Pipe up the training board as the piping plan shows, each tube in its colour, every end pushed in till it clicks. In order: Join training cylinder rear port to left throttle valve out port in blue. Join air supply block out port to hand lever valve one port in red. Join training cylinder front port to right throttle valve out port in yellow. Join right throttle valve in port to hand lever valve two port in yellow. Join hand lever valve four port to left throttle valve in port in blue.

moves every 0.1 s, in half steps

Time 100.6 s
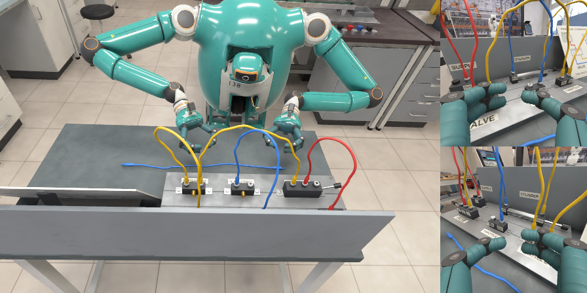C545 R498645393552532421418494443021t500481630i512519630m488518631e402607464 L558643392465512407407509536021t500520630i512482630m488482631e650637461

R467496507516466510500e481388521 L507500509506532499500
R467498507514466512500e489406522 L507498509506534497500
R467498507514466512500e495418519 L505498509506534497500
R467498509514466512500 L505500507508534497500
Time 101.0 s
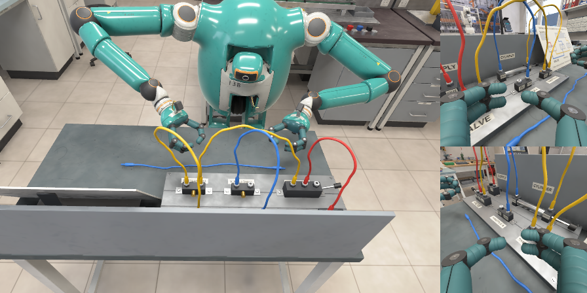C545 R491645395567544440435494424021t500481630i512519630m488518631e399585469 L558643395443516419419509558021t500520630i512482630m488482631e661622465

R467498509514466514500 L505500507509534495500
R467496507512468516500 L507498509509534493500e522422501
R465500507510470517500e506466501 L507502509511534490500e516422496
R463502507511470519500e503486504 L507502507511532490500e509430491
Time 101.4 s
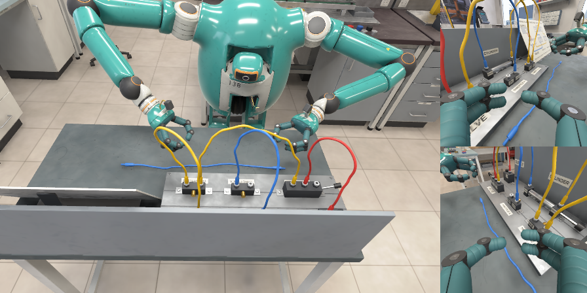C545 R484645397572557461456495410021t500481630i512519630m488518631e401574470 L559643397426525438437508577021t500520630i512482630m488482631e666607465

R461504508513470522500e502492498 L507504505512532488500e502434488
R462502505511472523500 L507504505512532484500
R460504504509476523500 L507502503512530482500
R460508504507478523500 L505510503513528480500e483438468
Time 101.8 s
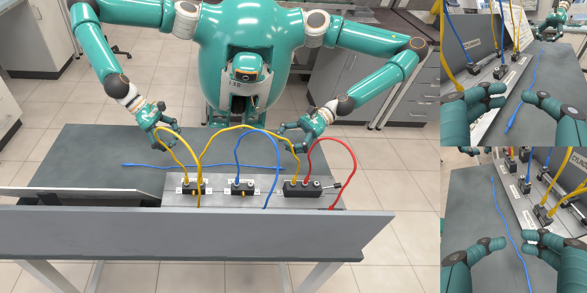C545 R475646399567572480475496403021t500481630i512519630m488518631e401573469 L560644398418539459458507591021t500520630i512482630m488482631e665592461

R460506502507478523500 L506508501511528478500
R460510502507480523500 L506510499510526474500
R460510502506484525500 L506510497512522470500
R460512502504486526500 L504514497512520468500
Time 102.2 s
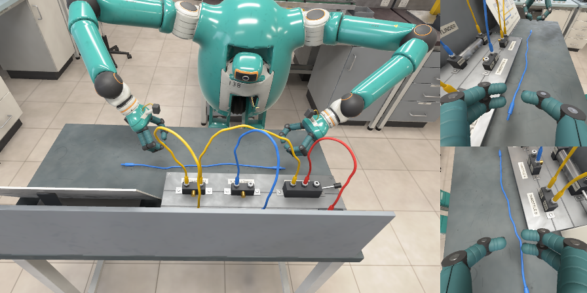C545 R465648399555583492490497401021t500481630i512519630m488518631e403572467 L561647398422558478477506597021t500520630i512482630m488482631e660580454

R461514497503488524500 L503514495510518468500
R461516497503490524500 L503516493507516467500
R463516497501492524500 L503518493507514467500
R465518495501492524500 L503518493507512465500
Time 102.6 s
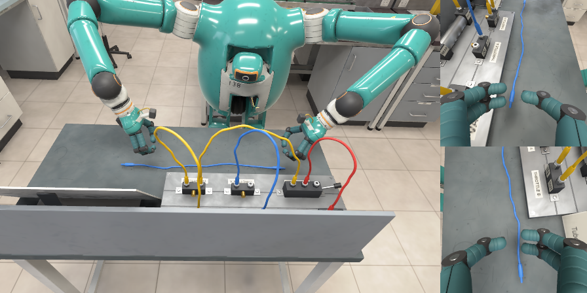C545 R456652399539592497497498400021t500481630i512519630m488518631e404571464 L561651398437577490490504599021t500520630i512482630m488482631e651570445

R465520495501494524500e510492484 L503520492507510463500
R465520495501496522500 L501520490505508465500
R465522493501498522500 L501522492505508465500
R465524493501498522500 L503524492503506463500
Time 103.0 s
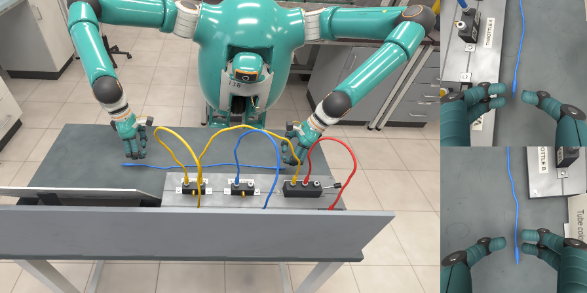C545 R449656398525597499500499400021t500481630i512519630m488518631e406570461 L562655396456590497496502600021t500520630i512482630m488482631e637562436

R469522492501498520500 L503524490503504463500
R469524492501498520500 L500524488503502463500
R467526493501500520500 L500524488503502463500
R471524492499500518500 L501524490501502465500
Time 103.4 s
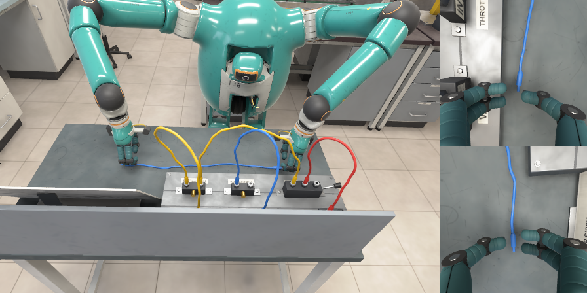C545 R440662396508600500501500400021t500481630i512519630m488518631e408571457 L562662394486599500499500600021t500520630i512482630m488482631e621558429

R477520493498500516500 L499522492502500471500
R483516496500500512500 L499514494501500480500
R490510497501500508500 L499510496500500486500
R496504499
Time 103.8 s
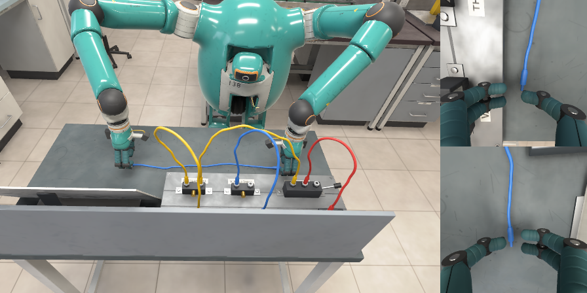C545 R437665395500600500501500400021t500481630i512519630m488518631e409572455 L563665393500600500498500600021t500520630i512482630m488482631e609558425

hold
R500500500
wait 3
R500498500 L500498500
hold
L500498500
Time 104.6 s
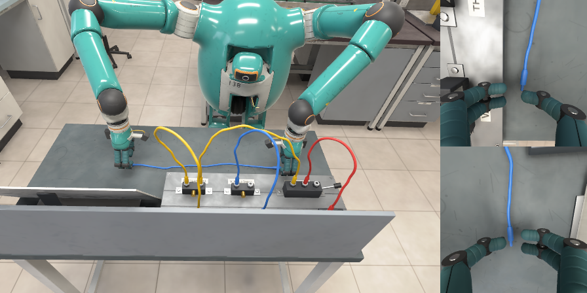C545 R437665395500600500501500400021t500481630i512519630m488518631e409572455 L563665393500600500498500600021t500520630i512482630m488482631e609558425

hold
hold
R498506502 L493508507500502500500
R499514504 L484516514500504500500
R497524507 L479524519500506500500
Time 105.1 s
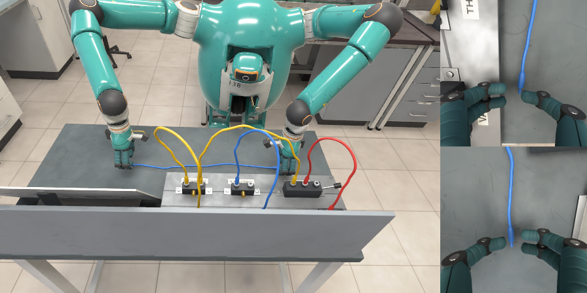C545 R436667395500600500501500400021t500481630i512519630m488518631e409572455 L561667394500600500500500600021t500520630i512482630m488482631e608559425

R497528507e503504493 L477528520500506500500
R499526506 L484528516500506500500
R502520502 L494522513
R500514500 L499518518e501512496
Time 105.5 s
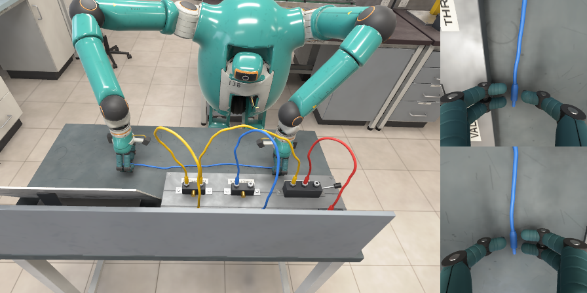C545 R436672396500600500501500400021t500481630i512519630m488518631e409574453 L557671397500600499504501600021t500520630i512482630m488482630e604560424

L499518524i500500501e507514495
R500504500 L502520526i500502501e503514495
R500504500 L503520524i500503501
R500502498 L501506508
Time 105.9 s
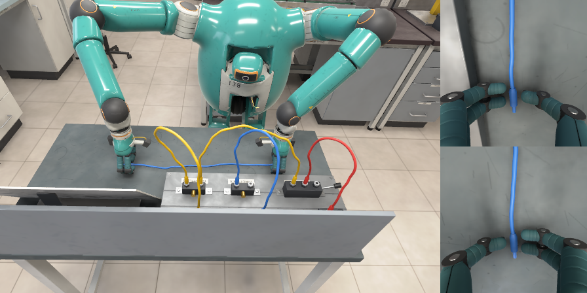C545 R436674396500600500501500400021t500481630i512519630m488518631e410574453 L557674402500600500504500600021t500520630i512482631m488482631e605562423

R500504500 L501506504
R500504502
R500502500 Li500499500
hold
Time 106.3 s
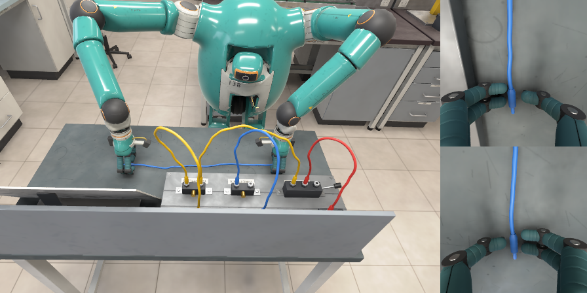C545 R436674396500600500501500400021t500481630i512519630m488518631e410575453 L557674402500600500504500600021t500520630i512482630m488482631e605562423

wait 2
R500502500
R500504500 L500504500
R500506500
R500506500t500504500i500496500m500496500 Lt500496500i500503501m500504500
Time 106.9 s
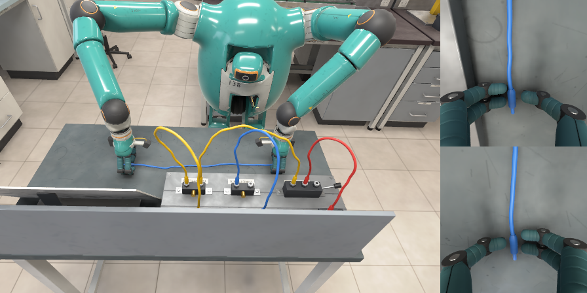C545 R436675396500600500501500400021t500481630i512519630m488518630e410575453 L557674402500600500504500600020t500519630i512482630m488482630e605562423

R500506500i500495500m500495500 Lt500495500i500504501m500505500
Rt500504500
Rt500503500i500495500m500495500 L500506502t500496500i500504501m500505501
Rt500503500i500496500m500495500 Lt500497500i500504501m500505501
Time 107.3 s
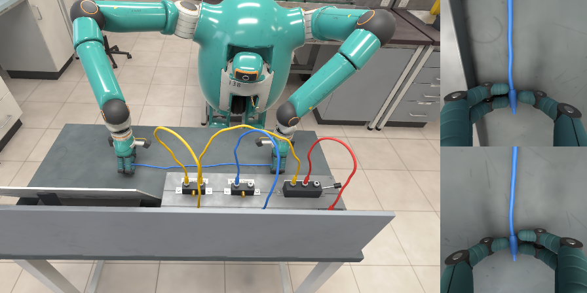C545 R436675396500600500501500400012t500485629i512514630m488514630e410575452 L557674402500600500504500600011t500515630i512486630m488487630e605562423

Ri500496500 L500504502t500497500i500504501m500505500
Rt500498501i500496501m500500501 Lt500502500i500504501m500501500
Ri500496501 Li500505500m500499500
Rt500502499i500499499m500498499 Li500505500
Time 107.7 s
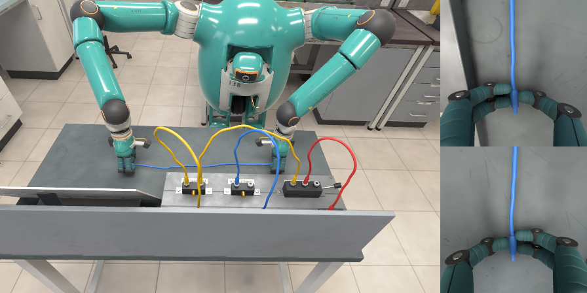C545 R436675396500600499501499400008t500485629i512510630m488511630e410575452 L557674402500600500504500600009t500515630i512489630m488489631e605562423

Rt500510494i500494496m500492496 Li500505500
Rt500517490i500490493m500487493 Lt500493497i500504498m500505498
Rt500518489i500486492m500485492 L500502502t500485492i500509495m500511494
Lt500480487i500513491m500516491
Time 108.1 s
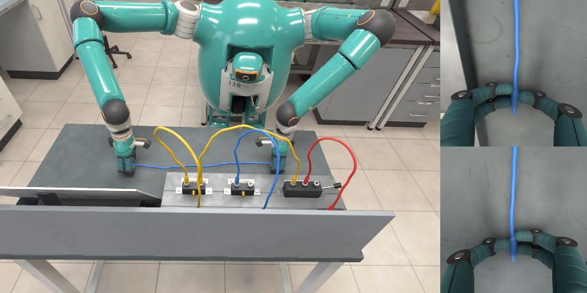C545 R436675396500600500501500400004t500488627i512509629m488510629e410575452 L557675402500600500504500600005t500513629i512492630m488490630e605562423

R500504500
Rm500485492 L500504502i500514491
R500506502t500516489i500486492 Lt500483489
L502504500i500514492
Lm500515491
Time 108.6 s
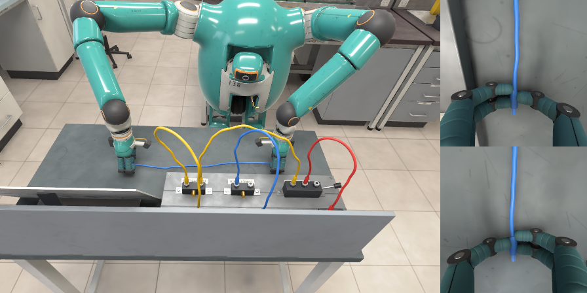C545 R436675396500600499501499400003t500489628i512509629m488510629e410575452 L557675402500600500504500600003t500512628i512492629m488491630e605562423

L500506500
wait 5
R500498500502500498500 L502496500500500502500
R502488500501500494500 L506488499501500504500
R510472497500500488500 L510472497499498510500
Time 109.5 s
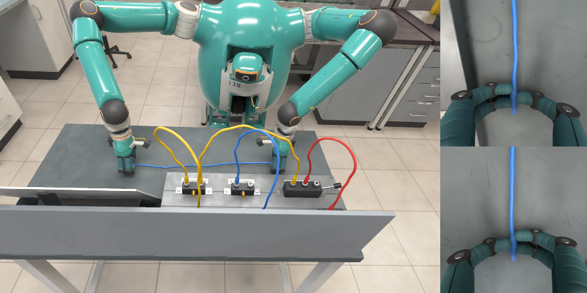C545 R437674396502600500501500400003t500489628i512509630m488510630e409575453 L558674402498600500504500600003t500511628i512491630m488490630e607562423

R516460496499500482500 L514460496499496518500
R521454493501502476500 L521454495500496526500
R527454490500502472500 L525454492500494530500
R531456488499502468500 L525458488501490532500
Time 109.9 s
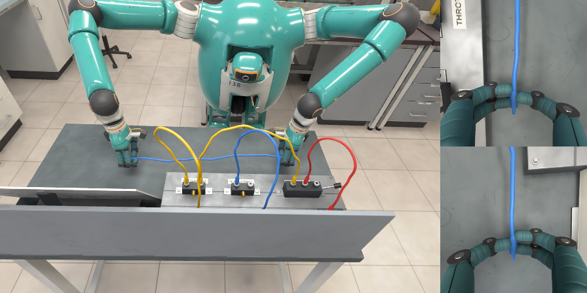C545 R441665395517599500501499400003t500489628i512509630m488510630e407573457 L561665401483599499501501600003t500511628i512491630m488490630e624559430

R535460489501504465500 L525460488501488532500
R537464489499508468500 L525462488499488533500
R540464486497510468500 L524464486497486533500
R542468486497510468500 L522468487497484533500
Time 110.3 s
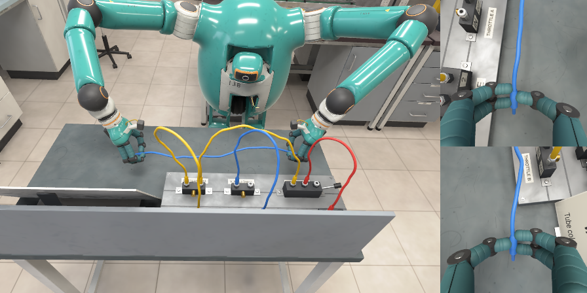C545 R449656392540592498496499400003t500489628i512509630m488510630e405574460 L566655398460592495492501600003t500511628i512491630m488490630e643563440

R542472486497512468500 L520472485496484531500
R545476488498516470500 L520474483494484529500
R545478488496518470500e495502509 L518478485494482529500
R545482490494520473500 L516480486494482527500
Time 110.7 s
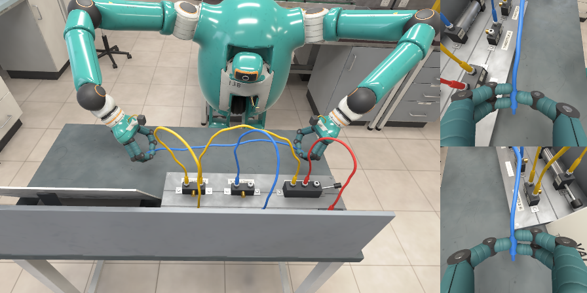C545 R461649389562578489484499401003t500489628i512509630m488510630e404576461 L572647393439578484477502597003t500511628i512491630m488490630e655569450

R547484489492522475500 L514482486492482525500
R549488489492524475500 L508486487492482525500
R549488491492526475500 L504488487491480523500
R551490491491526477500e488522516 L502490486491480521500
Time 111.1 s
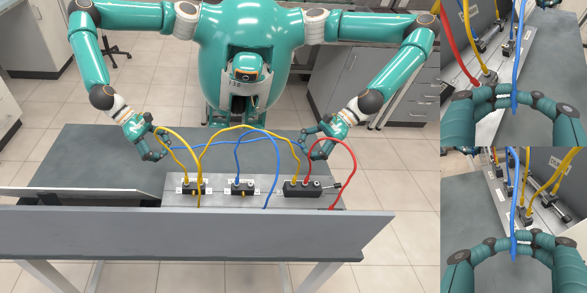C545 R472645386572564473466498406003t500489628i512509630m488510630e403577464 L574643390429564470463502593003t500511628i512491630m488490630e661574458

R553492492491526479500e490526512 L500490486491482520500
R551496493491528481500e493522507 L498494486490482518500
R551492491490530483500 L496494488488482518500
R551494493488530486500 L496496488488482518500
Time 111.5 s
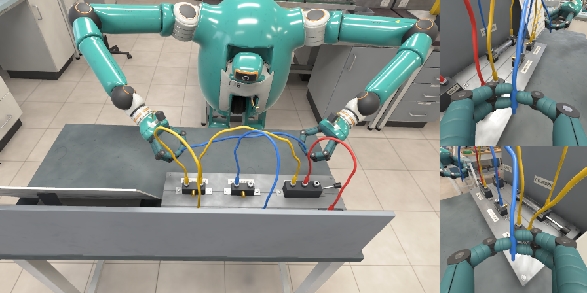C545 R484643383572551453446498416003t500489628i512509630m488510630e401582465 L574641386426551456450503587003t500511628i512491630m488490630e664579461

R550498495488530486500 L496498488490484516500
R549498493488530486500 L494496489490484514500
R548498493488532488500 L494498489490484514500
R544498494486532490500 L497500490490484514500
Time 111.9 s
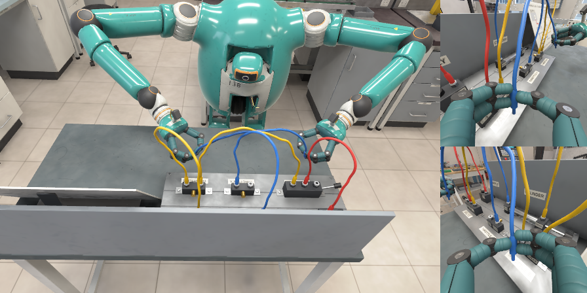C545 R494642381563538433428498431003t500489628i512509630m488510630e404585459 L573640384427539443439503579003t500511628i512491630m488490630e666587463

R544498494486532490500 L499500490488484512500e505532505
R541500492487534492500 L497500490488484512500
R539500492487534494500 L497498490490484512500
R537500493487534494500 L499500490489484510500
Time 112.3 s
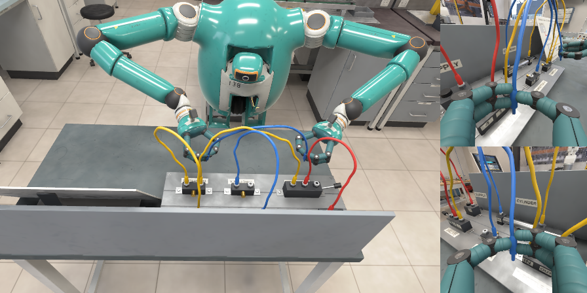C545 R502642380549529418415497448003t500489628i512509630m488510630e411594448 L573640382431528433431503572003t500511628i512491630m488490630e667594464

R535500493485534494500 L499502490489486510500
R535502493487534496500 L501502492489486510500
R533502493487534496500 L503502492489486508500
R531502493486536498500 L501502492489486508500
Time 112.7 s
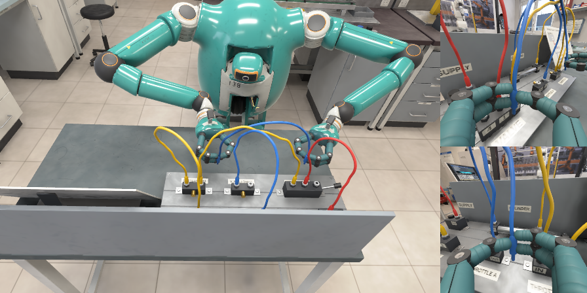C545 R510642378525517405403497474003t500489628i512509630m488510630e425608436 L574639379439516423422504563003t500511628i512491630m488490630e666600463

R531502493486536498500 L503502492489486508500
R531502492488536500500e588574477 L503502490491486507500e494534499
R529504492488536500500e586584492 L505502489491486505500e494534499
R529504494488534500500e587580502 L507502491489486506500
